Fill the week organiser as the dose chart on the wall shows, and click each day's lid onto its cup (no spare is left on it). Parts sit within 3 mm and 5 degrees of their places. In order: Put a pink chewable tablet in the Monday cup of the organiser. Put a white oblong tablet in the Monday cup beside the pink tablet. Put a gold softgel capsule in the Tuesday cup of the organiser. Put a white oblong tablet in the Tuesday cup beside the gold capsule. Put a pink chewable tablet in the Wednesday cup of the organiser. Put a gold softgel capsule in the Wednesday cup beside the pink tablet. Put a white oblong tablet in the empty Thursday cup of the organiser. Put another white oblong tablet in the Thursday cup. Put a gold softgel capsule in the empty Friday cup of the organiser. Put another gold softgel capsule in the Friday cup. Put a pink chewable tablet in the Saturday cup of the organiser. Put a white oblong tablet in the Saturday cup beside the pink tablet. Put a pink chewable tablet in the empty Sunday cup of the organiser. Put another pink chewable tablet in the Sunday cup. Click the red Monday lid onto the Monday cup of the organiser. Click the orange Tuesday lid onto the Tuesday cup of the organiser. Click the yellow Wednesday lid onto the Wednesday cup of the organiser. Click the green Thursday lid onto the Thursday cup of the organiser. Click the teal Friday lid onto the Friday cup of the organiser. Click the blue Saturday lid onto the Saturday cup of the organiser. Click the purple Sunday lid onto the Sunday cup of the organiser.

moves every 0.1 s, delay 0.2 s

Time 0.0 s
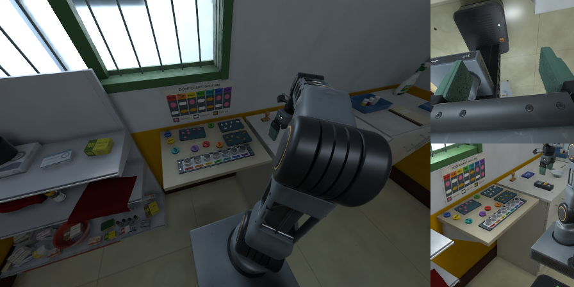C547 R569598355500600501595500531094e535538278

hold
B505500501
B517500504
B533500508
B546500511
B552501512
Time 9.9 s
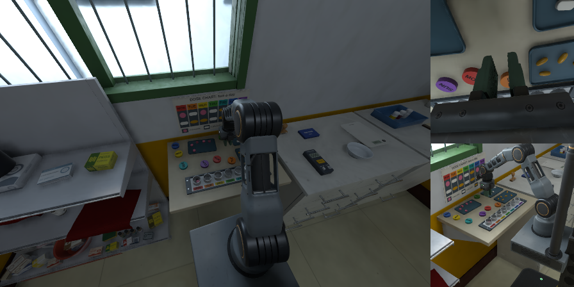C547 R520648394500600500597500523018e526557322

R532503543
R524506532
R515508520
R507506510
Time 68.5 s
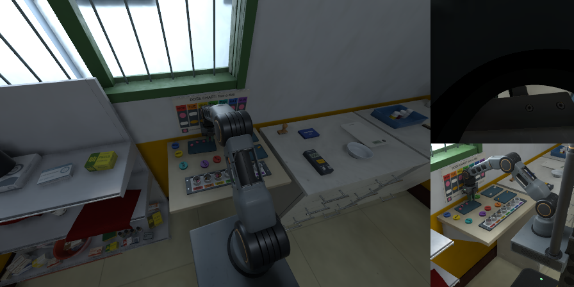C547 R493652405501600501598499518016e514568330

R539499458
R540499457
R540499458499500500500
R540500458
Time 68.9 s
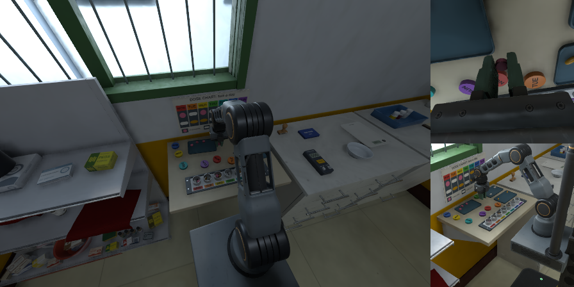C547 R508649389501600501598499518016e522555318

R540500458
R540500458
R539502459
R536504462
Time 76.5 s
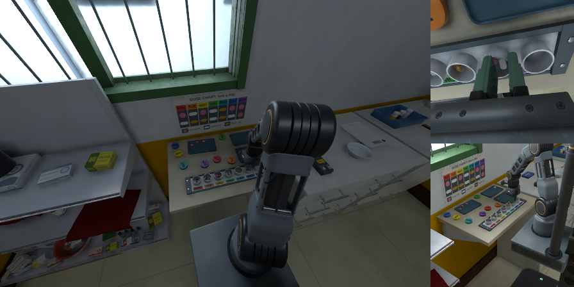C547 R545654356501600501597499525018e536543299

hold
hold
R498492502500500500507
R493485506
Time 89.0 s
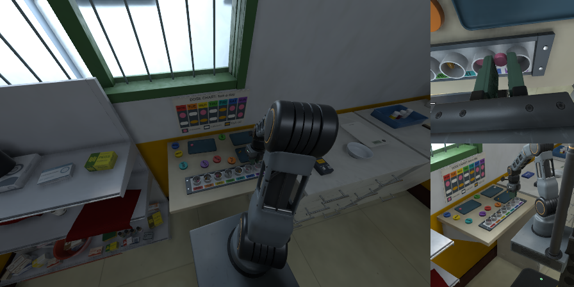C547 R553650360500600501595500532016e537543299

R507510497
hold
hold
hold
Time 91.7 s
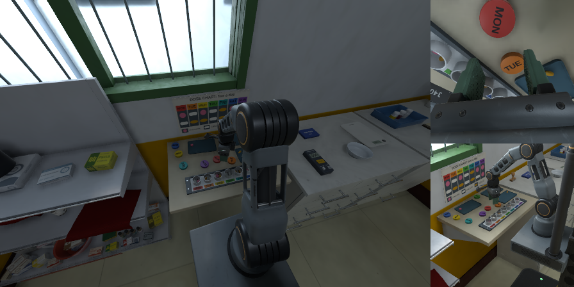C547 R510649370500600500517500599055e524546306

hold
hold
hold
R500509501
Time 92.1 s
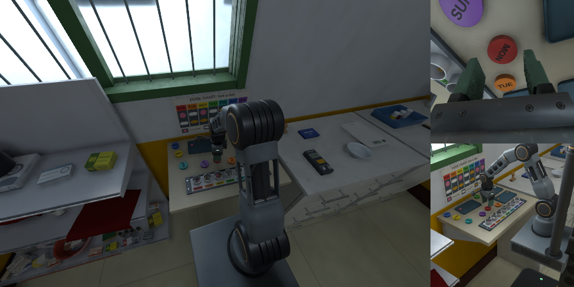C547 R503651372500600500499500600055e521549309

R501518501
R501521500
R500517499500500500460
R500511500500500500460
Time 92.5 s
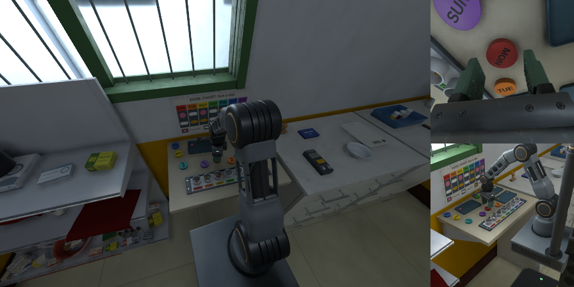C547 R503655373499600500499500600055e520550311

R500507500500500500460
R500503500501500500460
R500501500500500500490
R500501500500500500490
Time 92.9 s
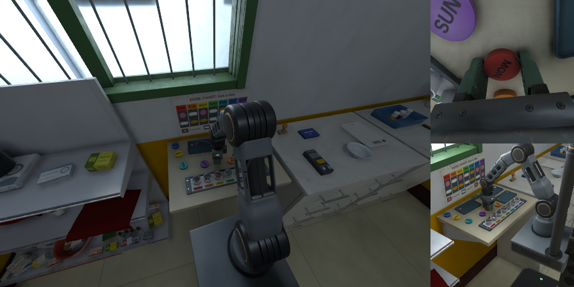C547 R503660373499600500499500600046e519552314

R500501500500500500490
hold
hold
hold
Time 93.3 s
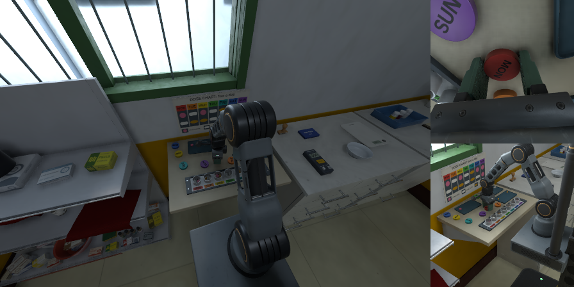C547 R503660373499600500499500600045e519552314

hold
R500492500
R499481499
R496473493
R490473485500499500500
R480482473
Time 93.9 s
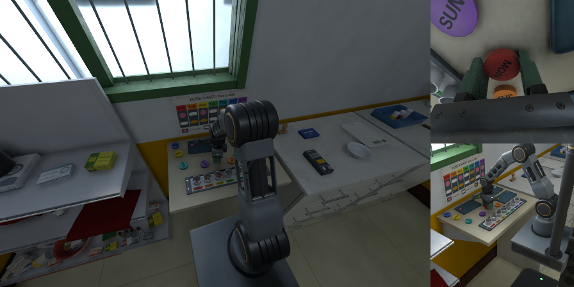C547 R503657373499600500499500600045e520550312

R472492462500499500500
R467498456
R467500455499499500500
R469502456499499500500
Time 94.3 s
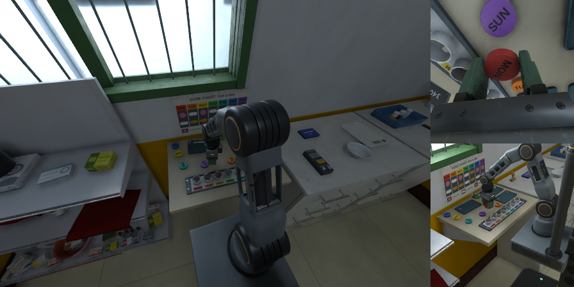C547 R495649361500600501498499600045e519545301

R471504459500499500500
R479508471
R488511484499499501500
R495509493
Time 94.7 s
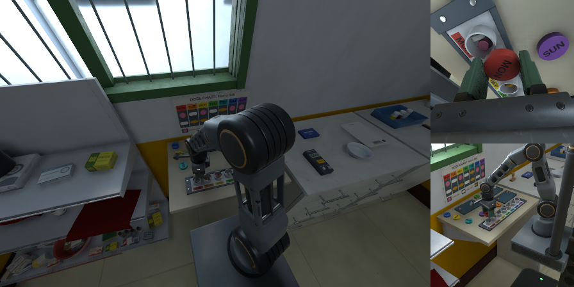C547 R481649342500600501497499600045e516542292

hold
hold
hold
R500501501
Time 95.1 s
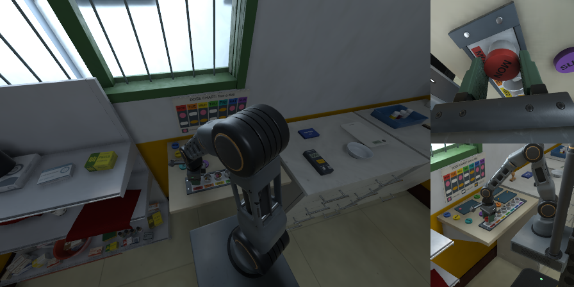C547 R478653338499600500496500600045e514542292

R500502501
R500503500
R500504500
hold
hold
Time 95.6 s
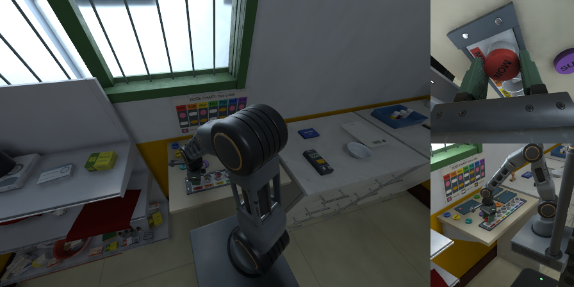C547 R478653338499600500496500600045e514542292

R500501500
R500500500
R500499499
hold
R500502500
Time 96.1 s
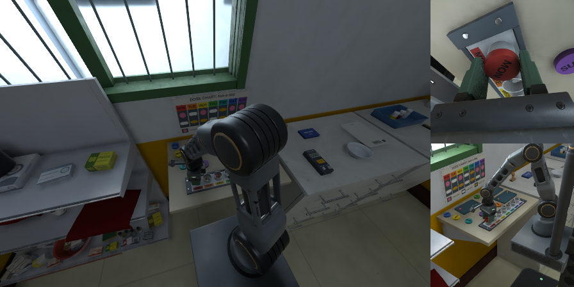C547 R478653338499600500496500600045e514542292

R501504500
hold
R500501500
hold
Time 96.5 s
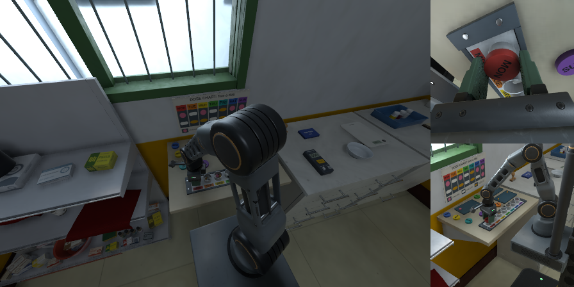C547 R478654338499600500496500600045e514543292

hold
R500501500
R500502500500500500510
R500502500500500500508
hold
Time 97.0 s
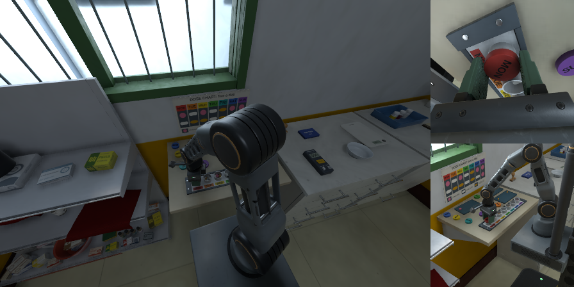C547 R478655338499600500496500600045e513543293

hold
hold
hold
R500499500
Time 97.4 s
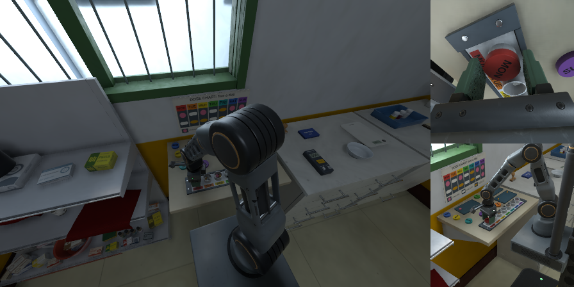C547 R478655338499600500496500600053e513543293

R500494500
R500488500
R500491500
R500497500
hold
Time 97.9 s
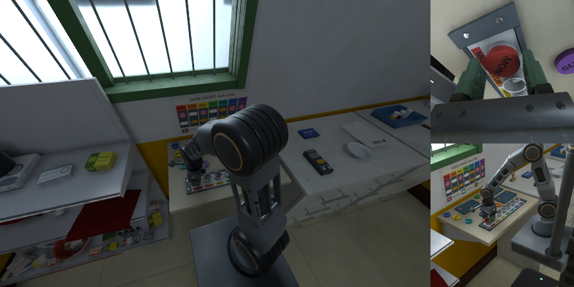C547 R478653338499600500496500600053e514542291

R500500501500500500475
hold
R500500500
hold
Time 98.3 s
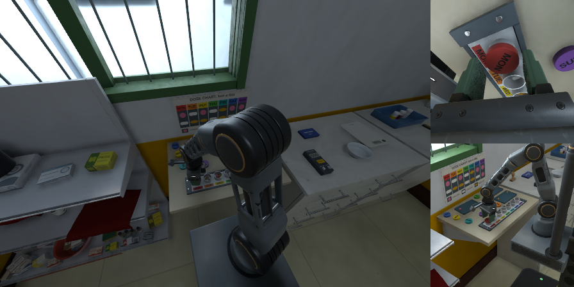C547 R478652338499600500496500600053e515542291

hold
hold
hold
hold
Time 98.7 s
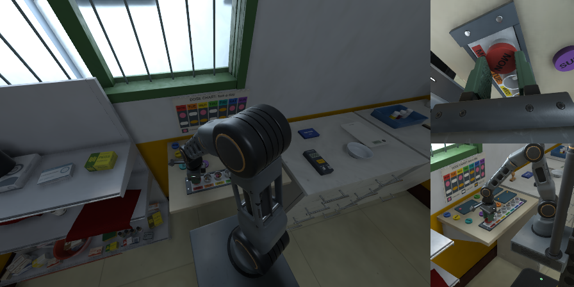C547 R478652338499600500496500600030e515542291

R500502500
R500506500
R500510500
R500514500
R500516500
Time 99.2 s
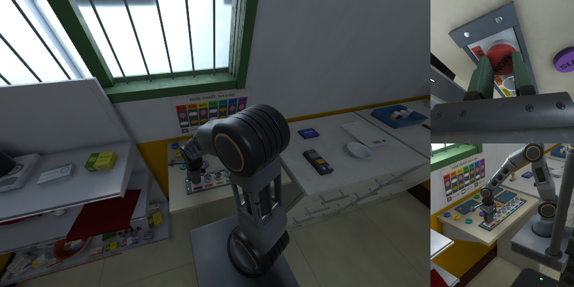C547 R478653338499600500496500600028e514542292

hold
R500510500
R500500500
R500495500
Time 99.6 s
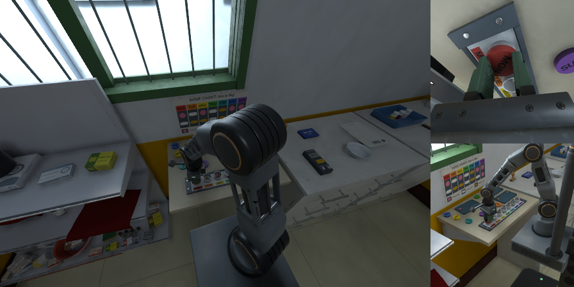C547 R477653338499600501496499600028e513543293

R500494500
hold
hold
hold
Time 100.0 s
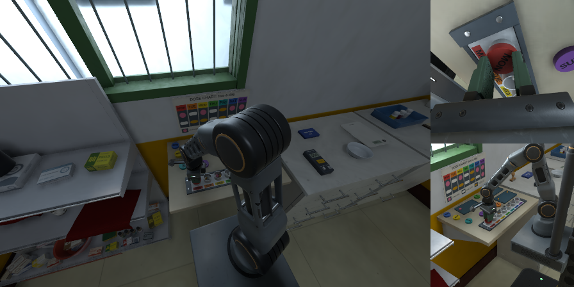C547 R478652338499600500496500600028e515542291

R507495504500499500527
R515491511500498500500
R527492520500497500500
R537497527500496500500
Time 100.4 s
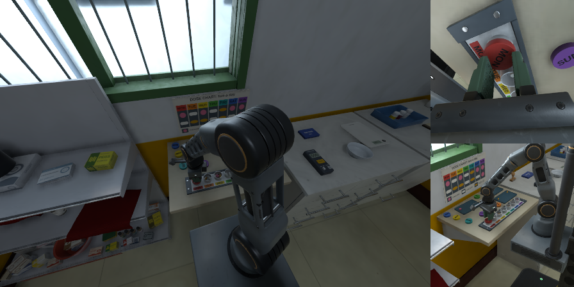C547 R480650339499600500495500600028e516542291

R544500531500495500500
R546500532500495500500
R546500533500495499500
R545501533500496499500
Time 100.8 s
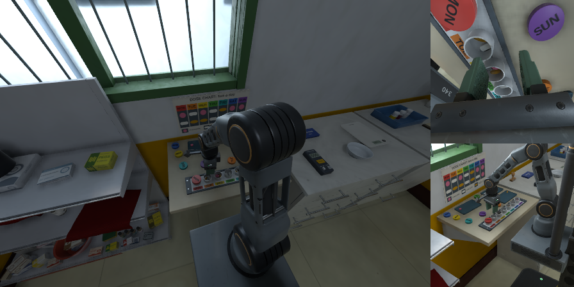C547 R497649351499600500488500599049e520542293

R545501532501496500500
R542502530501495500500
R531505522500496499500
R520508514500497499500
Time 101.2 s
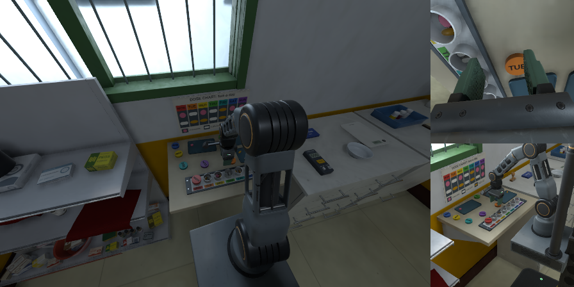C547 R516649365498600500482499598055e526544301

R510506507
hold
hold
hold
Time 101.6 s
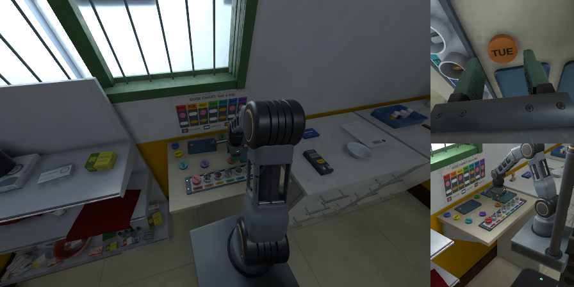C547 R524651370499600500478500598055e528546307

R500510500
R500519501
R500520501
R500516500500501500460
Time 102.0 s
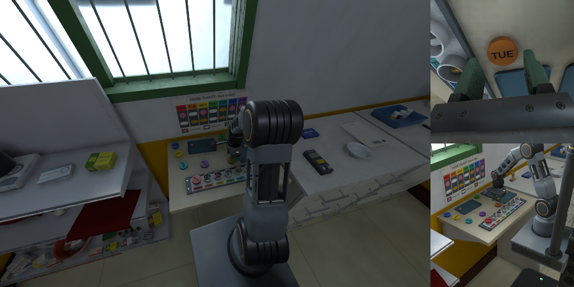C547 R524654370499600500478500598055e528547308

R500511499500501500460
R500507500500500500460
hold
R500501500500500500460
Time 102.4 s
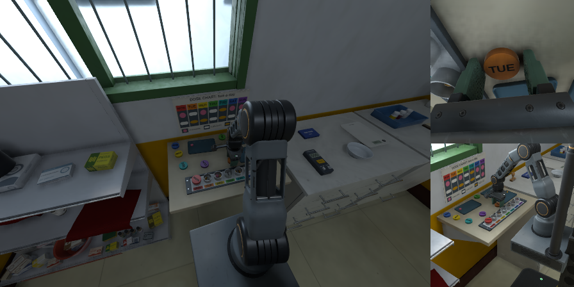C547 R524660371499600500479500598051e528550312

R500501500500500500490
R500501500500500500490
R500501500500500500490
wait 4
R500491500
R499480499
R494473494
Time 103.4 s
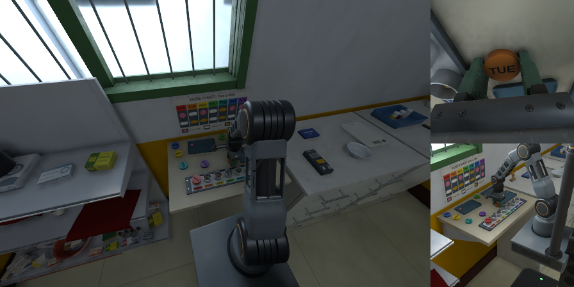C547 R524660370499600500479500598045e528550313

R486474487
R474483477
R464492468
R459498463
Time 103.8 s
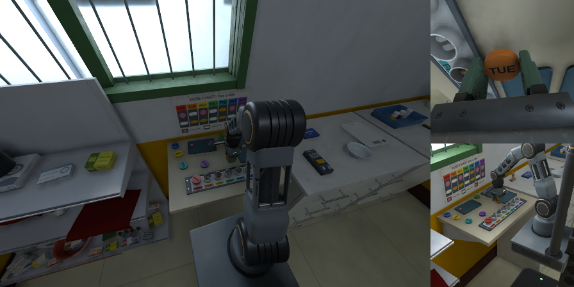C547 R519650366500600500479499598045e527545305

R458500462
R459501463
R463503467
R473509476
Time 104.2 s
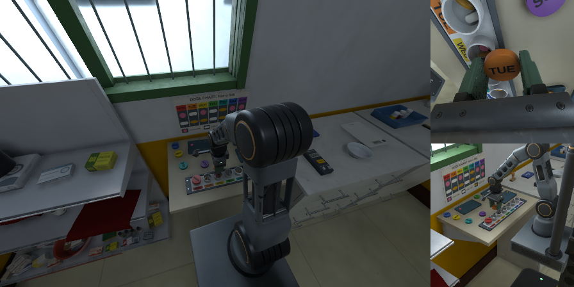C547 R501649350500600500479500598045e523541294

R484512486
R494509494
hold
R500500500
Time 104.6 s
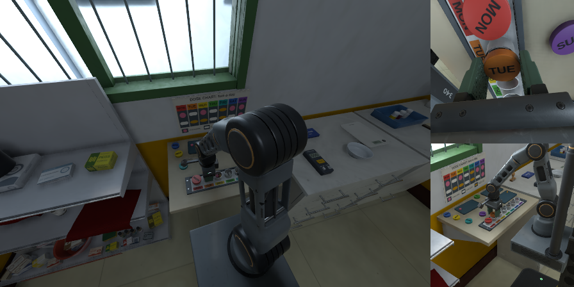C547 R491652341499600500479500598045e520541291

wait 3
R500501500
R499502500
R499504500
R500505500
